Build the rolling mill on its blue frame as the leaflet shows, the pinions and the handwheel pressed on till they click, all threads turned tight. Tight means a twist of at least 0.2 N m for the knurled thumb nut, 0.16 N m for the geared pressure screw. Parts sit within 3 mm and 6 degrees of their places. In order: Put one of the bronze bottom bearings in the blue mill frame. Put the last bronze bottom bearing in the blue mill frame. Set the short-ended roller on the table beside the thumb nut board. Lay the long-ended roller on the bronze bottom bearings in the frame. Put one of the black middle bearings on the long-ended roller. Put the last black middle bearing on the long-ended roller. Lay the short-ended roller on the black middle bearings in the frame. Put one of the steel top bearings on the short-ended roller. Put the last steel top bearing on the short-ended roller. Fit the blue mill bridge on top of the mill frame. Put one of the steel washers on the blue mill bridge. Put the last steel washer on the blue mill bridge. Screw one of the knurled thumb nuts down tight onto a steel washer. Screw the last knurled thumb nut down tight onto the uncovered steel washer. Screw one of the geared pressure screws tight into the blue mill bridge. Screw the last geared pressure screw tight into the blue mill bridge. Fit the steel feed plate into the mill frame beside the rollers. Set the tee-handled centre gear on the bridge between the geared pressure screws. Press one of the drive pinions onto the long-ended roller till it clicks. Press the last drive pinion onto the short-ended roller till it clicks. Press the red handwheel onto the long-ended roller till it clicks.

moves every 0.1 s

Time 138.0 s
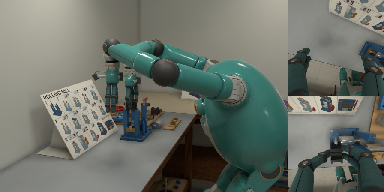C512 R485591650500600502530498595022t500481645i512520646m488520646e515532717 L469578595499600500507500600126t500575645i512426647m488426647e519538542

hold
R500509500
R500518499
R500524499
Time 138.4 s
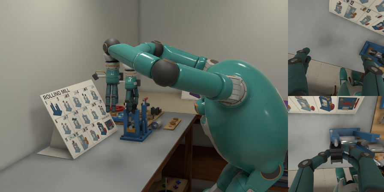C512 R485595650500600503530498595022t500481645i512520646m488520646e515534717 L469578595499600500507500600126t500575645i512426647m488426647e519538542

R499525499
R500526499
R500525499
R500522499501500500500
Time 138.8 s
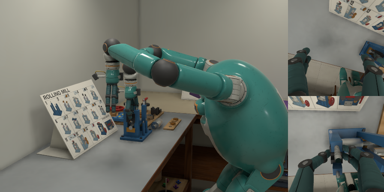C512 R485607650500600503531497595022t500481645i512520646m488520646e513539717 L469578595499600500507500600126t500575645i512426647m488426647e519538542

R500517499
R500510499
hold
hold
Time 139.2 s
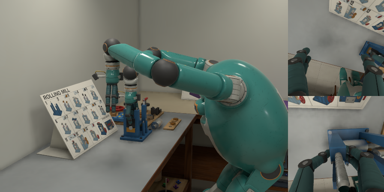C512 R485611650500600504531496595023t500481645i512520646m488520646e512542716 L469578595499600500507500600126t500575645i512426647m488426647e519538542

hold
Rt500513496i500489497m500489497
Rt500499500i500499500m500499500
Rt500498500i500501500m500501500
Rt500497500i500503500m500503500
Rt500497500i500503500m500503500
Rt500497500i500503500m500503500
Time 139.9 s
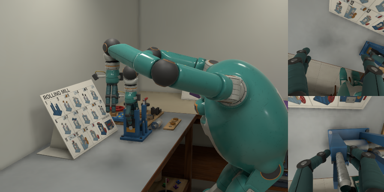C512 R485611650500600504531497595029t500477645i512523646m488523647e512542716 L469578595499600500507500600126t500575645i512426647m488426647e519538542

Ri500503500m500503500
Ri500503500m500503500
Ri500503500
R500499500
R500490500e502491500
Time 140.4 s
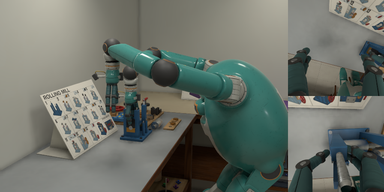C512 R485611650500600504531497595033t500476645i512526646m488526646e512542716 L469578595499600500507500600126t500575645i512426647m488426647e519538542

R500479501t500499500
R500465502t500498500i500499500
R501456505
R504454514
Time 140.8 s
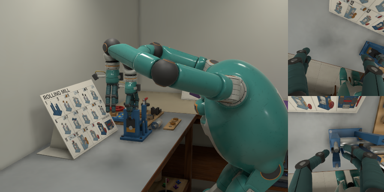C512 R485597651500600503531497595035t500474645i512526646m488526646e515534717 L469578595499600500507500600126t500575645i512426647m488426647e519538542

R507458524t500499500
R511471536500500500500
R514486545e519490542
R515500549
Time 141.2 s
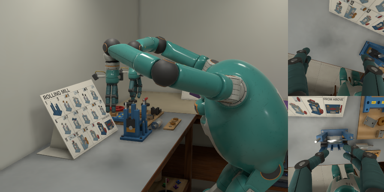C512 R489584666499600503531497595036t500473645i512526646m488526646e521528731 L469578595499600500507500600126t500575645i512426647m488426647e519538542

R515509549
R515515549500501499500
R515515549
R515515548
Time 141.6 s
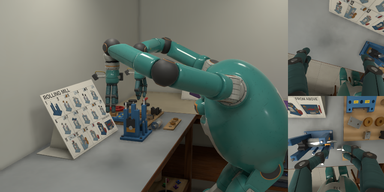C512 R496590688500600503532498595036t500473645i512526646m488526646e532531751 L469578595499600500507500600126t500575645i512426647m488426647e520538542

R515516548e532507536
R515516548
R515515548
R515516548
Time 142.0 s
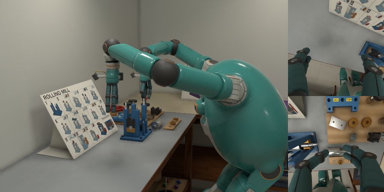C512 R502597709500600503532498595036t500473645i512526646m488526646e547535767 L469578595499600500507500600126t500575645i512426647m488426647e519538542

R515516548
R515516548
R515516547500500499500
R515516548
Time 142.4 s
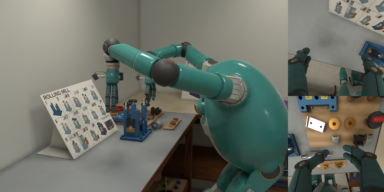C512 R509604730500600503531497595036t500473645i512526646m488526646e564539777 L469578595499600500507500600126t500575645i512426647m488426647e519538542

R514516547500501500500
R513518543
R512520537
R507519523500500500500
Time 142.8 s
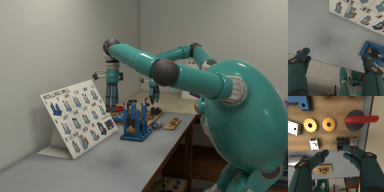C512 R514612750500600503532498595036t500473645i512526646m488526646e579541781 L469578595499600500507500600126t500575645i512426647m488426647e519538542

R503516509
R501510502
R500503500
hold
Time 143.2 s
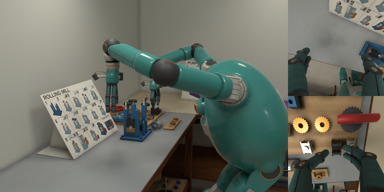C512 R515616752500600503532498595036t500473645i512526646m488526646e581541782 L469578595499600500507500600126t500575645i512426647m488426647e519538542

hold
R500506499
R501512499
R501514500501501500500
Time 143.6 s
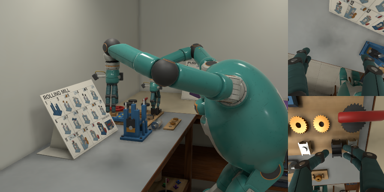C512 R515620752500600503532497595036t500473645i512526646m488526646e580542782 L469578595499600500507500600126t500575645i512426647m488426647e519538542

R500514500
R500513500500500500500
R500511500
R500506500
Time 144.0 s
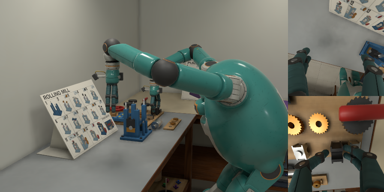C512 R515625752500600503533497594036t500473645i512526646m488526646e578543782 L469578595499600500507500600126t500575645i512426647m488426647e519538542

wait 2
Rt500503500i500497500m500496500
Rt500511500i500489500m500489500
Rt500506499i500496500m500495499
Rt500514495i500490497m500490496
